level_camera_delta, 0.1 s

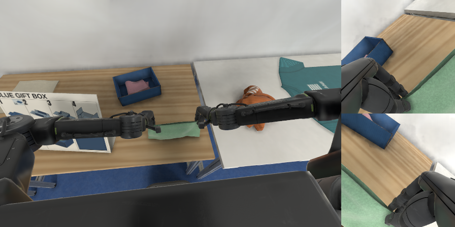R 127 534 303, -14 99 -3, -23 -1 97, 5, tips 13 26 106, 18 44 106, 4 44 107, -11 39 103, -23 40 92. L -83 535 282, 14 99 0, -5 1 -100, 3, tips 12 -27 106, 18 -43 106, 3 -43 106, -11 -38 102, -23 -40 92. Base. Head -6 57. Camera 645, 0 84 54, 100 0 0

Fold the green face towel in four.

R499506519499500498495t501518495i499491497m500494497r501499499l500501500 L498505520499500501497t501484495i499509497m500504498r500500500l500500500 B500500500
